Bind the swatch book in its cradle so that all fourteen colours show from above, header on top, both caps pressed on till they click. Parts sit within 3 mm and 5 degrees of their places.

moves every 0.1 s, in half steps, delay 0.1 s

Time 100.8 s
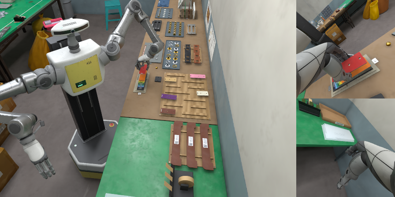C544 R374740386500600500562500422104t509490633i525612635m507613635r489613631e273688435 L485762616500600500599500487046t513481634i526420635m507419635r489453560e470654653

L498500503t501486498
Lt501486498
Lt501486498
Lt501486498
L499500502t501486498
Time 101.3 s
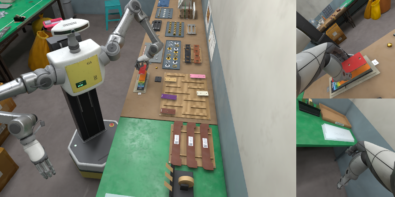C544 R374740386500600500562500422104t509490633i525612635m507613635r489613631e273688435 L485763617500600500599500488046t513481634i526420635m507419635r489453560e469653653

L499508502500498500500t501486498
L500514500500496500500t501486498
L500514500t501486498e518498490
L499512502t501486498e516494489
L498514503t501486498e515498491
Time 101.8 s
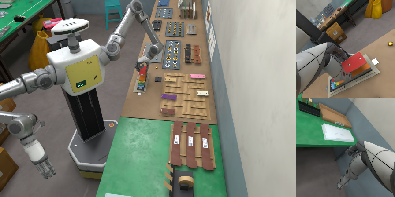C544 R374740386500600500562500422104t509490633i525612635m507613635r489613631e273688435 L485766617500600500599500490046t513481634i526420635m507419635r489453560e472654652

L499516502t501486498
L499522502t501486498
L499530502t501486498
L499532502t501486498
L497530501t501486498
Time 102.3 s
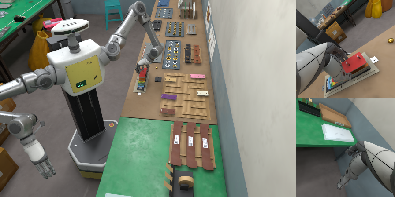C544 R374740386500600500562500422104t509490633i525612635m507613635r489613631e273688435 L485773617500600500599500490046t513481634i526420635m507419635r489453560e479655649

L497520501t501486498
L499510502t501486498
Lt501486498
Lt501486498
Lt501486498
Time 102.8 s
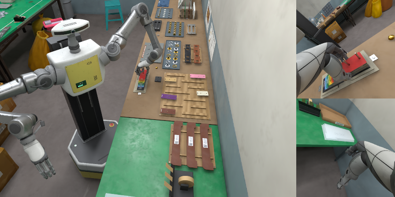C544 R374740386500600500562500422104t509490633i525612635m507613635r489613631e273688435 L485776617500600500599500490045t513481634i526420635m507419635r489453560e482657648

Lt501486498
Lt501486498
Lt501486498
Lt500493499i499504499m500503499
L499502502t500499500i500501500m500501500
Lt500501500i500499500m500499500
L499500502
L499496502t500501500i500499500m500499500
L499492502i500499500m500499500
